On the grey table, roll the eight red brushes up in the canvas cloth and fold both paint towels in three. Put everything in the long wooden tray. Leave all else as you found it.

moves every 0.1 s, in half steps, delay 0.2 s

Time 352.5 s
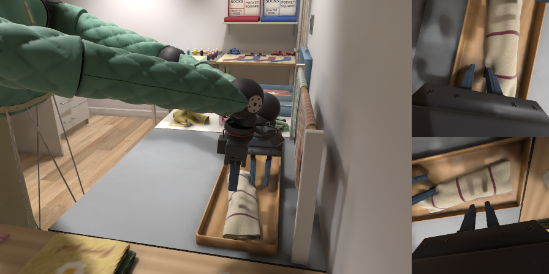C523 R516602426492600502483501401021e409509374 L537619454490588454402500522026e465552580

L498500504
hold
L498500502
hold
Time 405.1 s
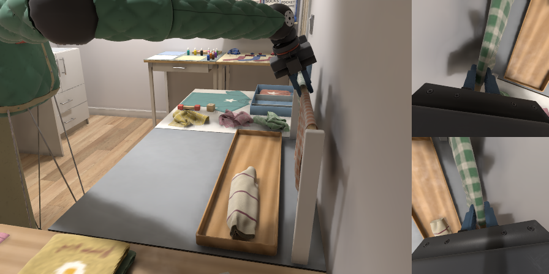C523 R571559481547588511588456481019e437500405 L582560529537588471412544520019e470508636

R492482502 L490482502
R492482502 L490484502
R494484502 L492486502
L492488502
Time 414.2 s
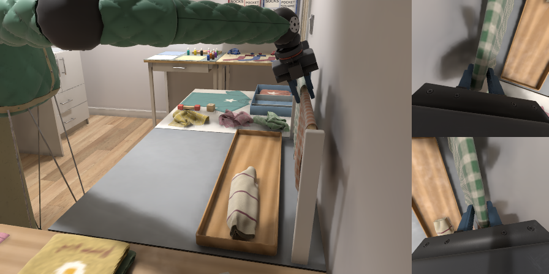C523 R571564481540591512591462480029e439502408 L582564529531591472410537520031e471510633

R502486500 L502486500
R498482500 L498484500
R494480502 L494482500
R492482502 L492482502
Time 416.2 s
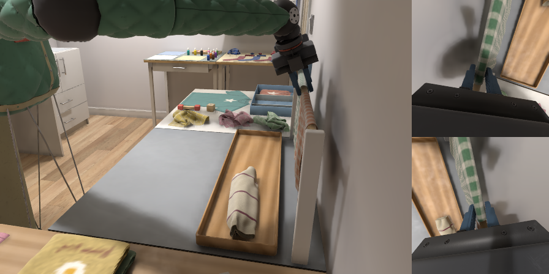C523 R571559481540591512591462480022e439500408 L581560529531591472410537520023e471508633

hold
hold
hold
hold
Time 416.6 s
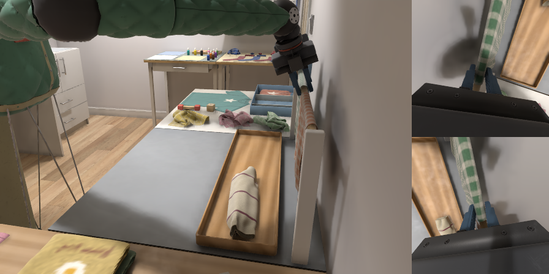C523 R571559481540591512591462480022e439500408 L581560529531591472410537520023e471508633

hold
hold
hold
hold
hold
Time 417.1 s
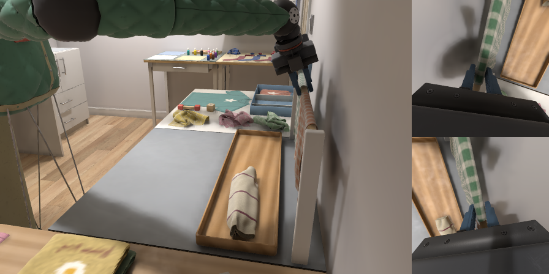C523 R571559481540591512591462480022e439500408 L581560529531591472410537520023e471508633

hold
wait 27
R498498502500500500497 L498496502500500500497
hold
L498496500500500500497
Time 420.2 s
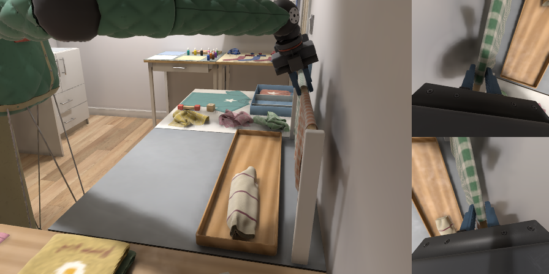C523 R571560481540591512591463480022e439500408 L581560529531591472410537520022e471508633

L496496500500500500497
R498496500500500500497
L496496500500500500497
R498496500500500500497
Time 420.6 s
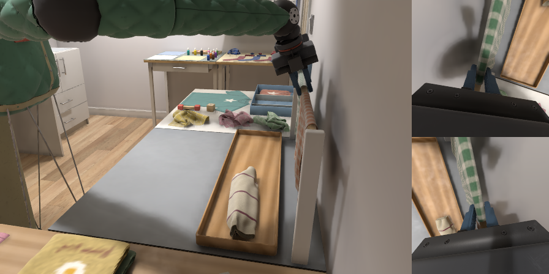C523 R571560481540591512591463480020e439500408 L581560529531591472409537520019e471508633

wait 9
R496494500 L496494502
R496492502 L494492502
R496490502500500498497 L494488502
R494486502 L492486502
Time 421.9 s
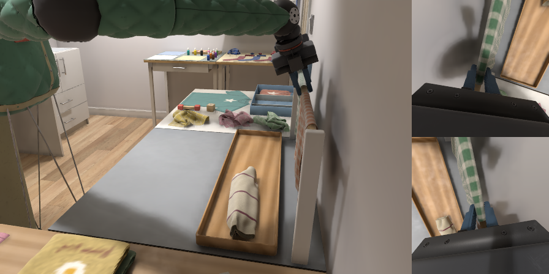C523 R570559481540591512591463480019e439500408 L581560529531591472409537520019e471508633

R492484502 L490482502
R492480504 L490480502
R492480504500500500497 L490480502
R492480504 L490480504
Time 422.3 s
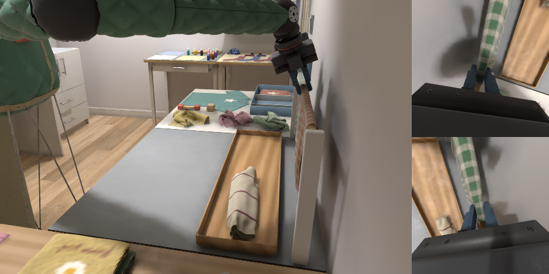C523 R570558481540591512590462480019e438499407 L581558529531591472409537520019e470507634

R492482502 L492482504
R492482502 L492482504
R492482502 L492484502
R492484502500500500497 L492484502500500500497
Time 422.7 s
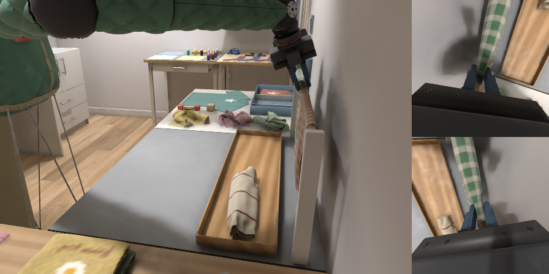C523 R569555481540591513591462480018e438498406 L580555530531591472410537520018e470505635

R494486502500500500497 L492488502500500500497
R496492502 L494490502
R496492502500500500497 L496492502500500500497
R496492502 L496492502500500500497
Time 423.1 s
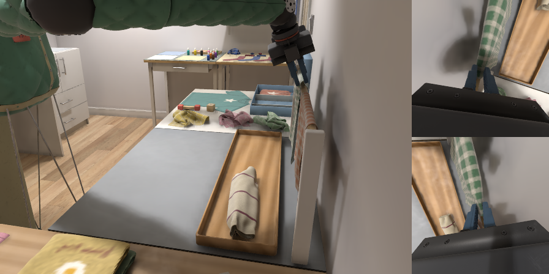C523 R568553482541591513590462480013e437497406 L578553530531591472410537520013e470504636

R496492502500500500497 L496492500500500500497
hold
R496496500498500500497 L496496500500500500497
hold
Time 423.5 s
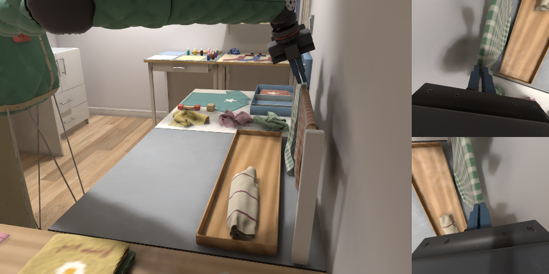C523 R568552482540591513591463480003e437496406 L578552530531591472409537520008e470504636

hold
hold
hold
hold
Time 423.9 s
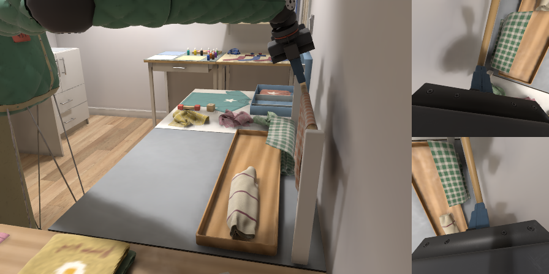C523 R568552482540591512591462480000e437496406 L578552530531591472409537520000e470504636

L496496502
hold
hold
R496496502500500500510 L496496500500500500507
R490492502500500500507 L492492502
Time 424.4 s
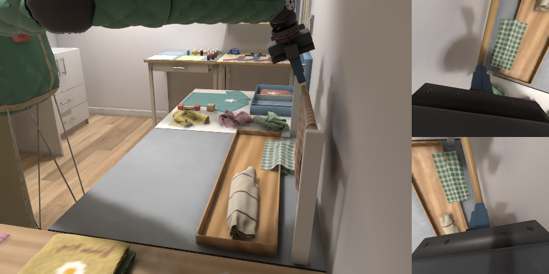C523 R568552482540591512591462480000e437496406 L578552530531591472409537520000e470504636

R484486504500500502510 L486486504502500500506
R476480506 L476478506502498500500
R470476508500502502511 L468474506504498502505
R466478506498502504500 L466476510504498504500
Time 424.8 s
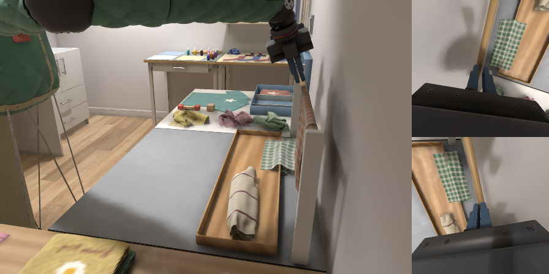C523 R566551482539591512591463480004e437495405 L576551530531591473409537521010e469503638

R464482508498502506504 L466482510504498504504
R464496510500500506500 L466498510506498504500
R466510512500500508503 L464510508506500506503
R464524510500500510500 L462522510508498508500
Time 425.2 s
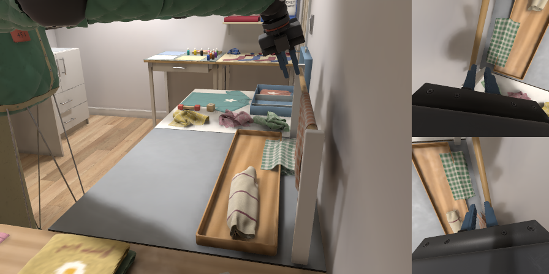C523 R559547483537592511592466479019e435493402 L570547532530592476408535520019e468500641

R462532512502500510500 L462532512508498510500
R462540512502500510500 L462540512510498510500
R464546512502500512503 L464546510508498510503
R472550510500500512500 L472548508508498510500
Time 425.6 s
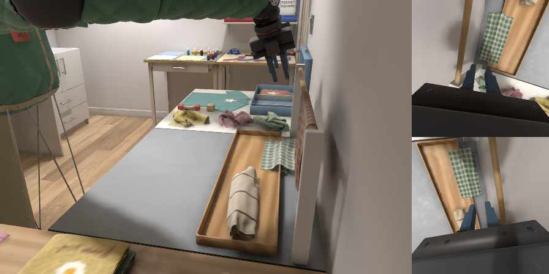C523 R552553485531594512594471479022e434495401 L563553534524595481406528521022e468501643

R482548506500500510500 L482548508508500508500
R490550506502500510500 L490550504508500508500
R496552502502500510500e522534528 L496554504506498508500
R498558502500500510500e522534532 L498560502506498508500
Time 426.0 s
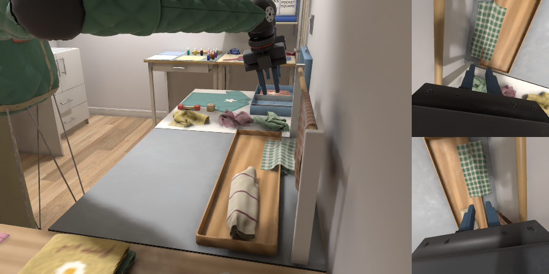C523 R547564487524596512595479479025e435501401 L558564535519597487405521522025e468505642

R500560502500500508500e522536530 L498562502506500508500e514538454
R498572502500502508500 L498570502506500508500
R500568502500502508500 L502566502506500508500
R498576502500500510500 L498578502506500508500
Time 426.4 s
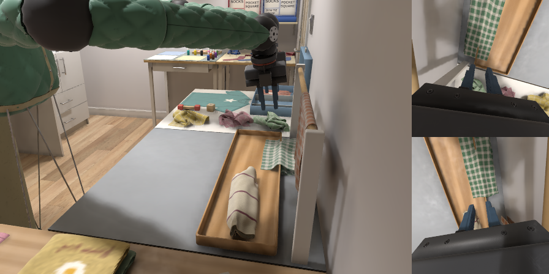C523 R548577487517598513597486479025e437506404 L558577536512599492403514522025e469510637

R498576502500500510500 L498576500506500508500
R500572500500500508500 L500570502506500508500
R500568500500500508500 L500568502504498506500
R500562500500500508500 L498564502504500506500
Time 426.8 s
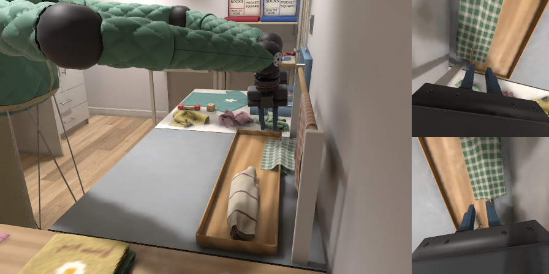C523 R548593488510599513597493478025e439515409 L559593536506600496403507522025e470518631

R498556502500500506500 L498558502504500506500
R498550502500500504500 L500550502504500504500
R498542500500500504500 L498540500502500502500
R498528500 L498528502502500502500
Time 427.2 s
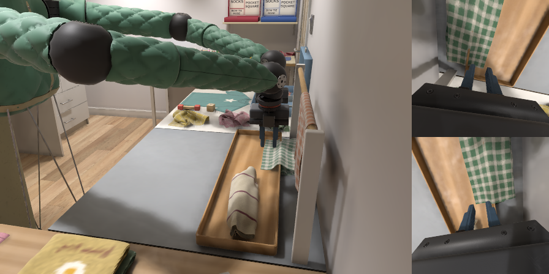C523 R548606487505599513598498478025e441522412 L559606536501600499402502522025e471524626

R498516502500500502500 L500516502
R498506502
hold
hold
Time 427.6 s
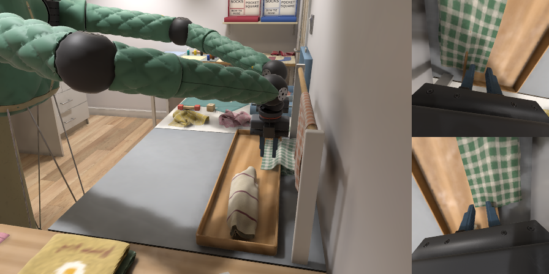C523 R548612487503599514598500478025e442524414 L559612536500600500402500522025e471527624

hold
hold
hold
R498494502 L496498502
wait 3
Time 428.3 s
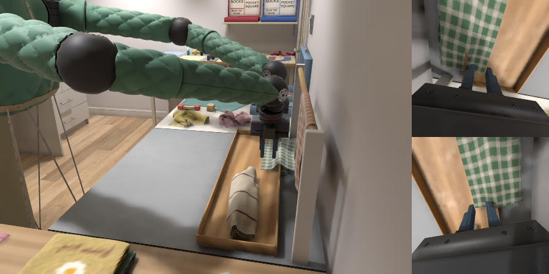C523 R548612487503599513598500478025e442524414 L559612536500600500402500522025e471527624

R498508504 L498508502
R498520506 L500520504
R498528508 L500530506
R498528506 L500530506
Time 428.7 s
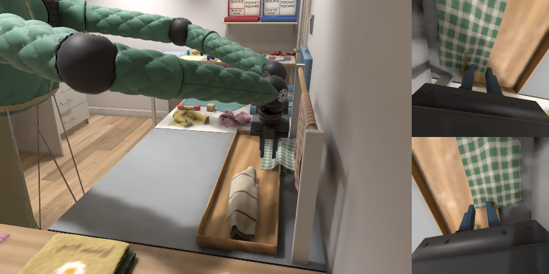C523 R548614488503599513598500478025e442525415 L559615536500600500402500522025e471528624

R498524504 L498524504
R496518502 L496516502
R496510500 L496510502
R498508500 L498508502
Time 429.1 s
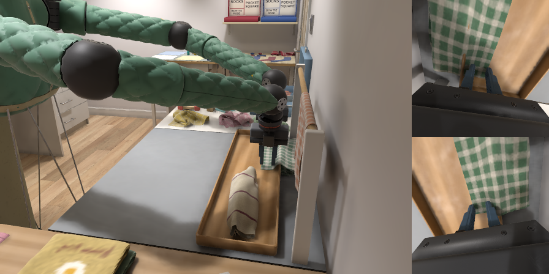C523 R549620489503599513598500478025e442528416 L559620537500600500402500522025e470531623

R498504502 L498506500
R498502502 L498504500
hold
hold
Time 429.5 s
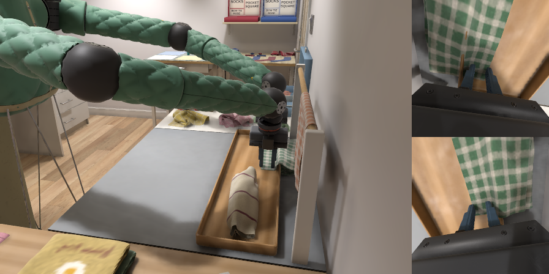C523 R548621489503599513598500478025e442529417 L559622537500600500402500522025e470532623

hold
R498500502500500500497 L498502502500500500497
hold
hold
R498500500
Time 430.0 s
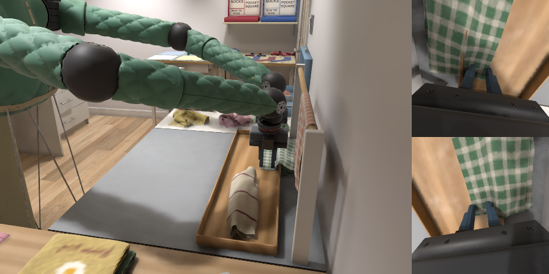C523 R548622489503599513598500478022e442529417 L559622537500600500402500522022e470532622

R498500500500500500497 L498502502500500500497
R500500500
R500500500500500500496 L500502500500500500497
R500500500 L502502500
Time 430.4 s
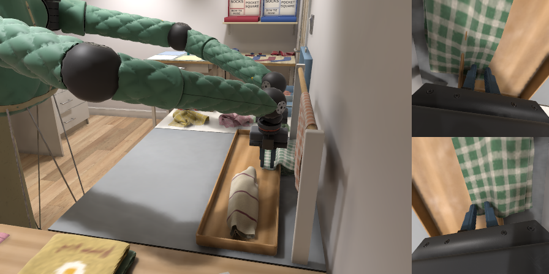C523 R548622489503599513598500478019e442530417 L559622537500600500402500522019e470532622

R500500500500500500497 L502502502500500500496
R502500500 L502500502
R502500502500500500497 L500502502500500500497
R500500502 L500502502
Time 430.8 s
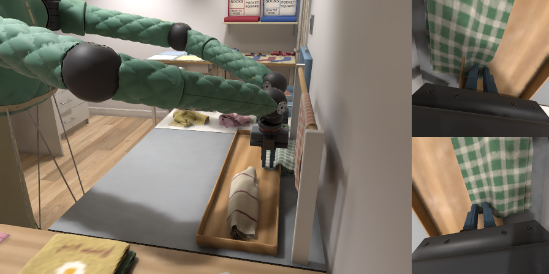C523 R549622489503599514598500478013e443530418 L560622537500600500402500522013e470532621

R500500502500500500497 L500500502500500498497
R500500500 L502502500
R500500500500500500497 L500502502500500500497
R500500500 L500502502
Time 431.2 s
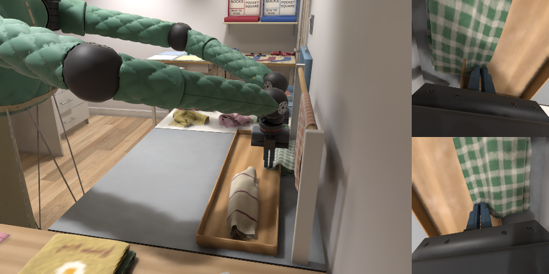C523 R550622489503599514598500478004e443530418 L561622536500600500402500522006e470532621

R500500500 L500502502
R502500500
L500502502
R502500500 L502502502
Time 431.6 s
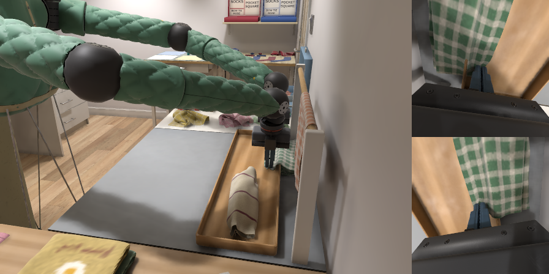C523 R550622488503599514598500478002e443530418 L561622536500600500402500522002e471532620

hold
hold
hold
hold
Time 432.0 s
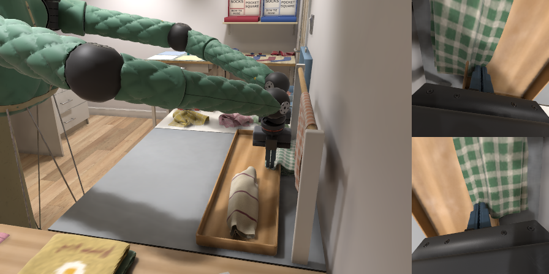C523 R551622489503599514598500478002e443530419 L562622536500600500402500522002e471532620

R498496498 L498498502
R498492498 L498492502
R498484500e510500520 L496484502
R496474502 L496474502
R496468502 L494468502
R494468502 L494466502
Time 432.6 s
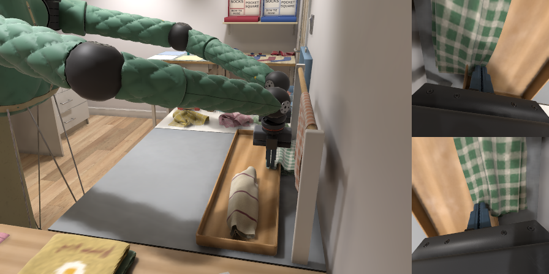C523 R551619488503599514598500478002e443528418 L562620536500600500402500522002e471531621

R494464502500500498500 L494462502498500498500
R494456502498500496500 L494456504496500496500
R494450502498500494500 L492450504494500494500
R492448502498500492500 L490448502492500494500
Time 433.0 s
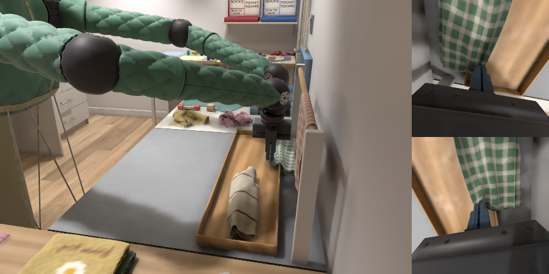C523 R550611489505599513598498478002e443524416 L561612537502600498403502522002e471527625

R492454502498500492500 L490454504492500494500
R494466502498500494500 L492464502494500496500
R496482500 L496478502
hold
